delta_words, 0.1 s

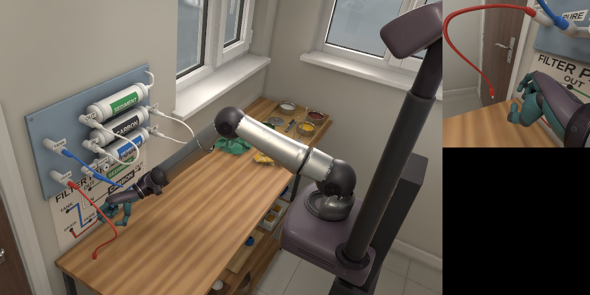R -287 958 889, -28 78 -56, -88 -44 -18, 17, tips 17 25 106, 17 70 108, 7 43 74, -10 40 66, -21 40 59. Camera 1108, 5 57 82, 100 -9 0

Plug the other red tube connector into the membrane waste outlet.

R left 20 down 21 near 17 tipnear 4 cw 1 tipright 11 open 1t501500500i500500500m500500500l500500500
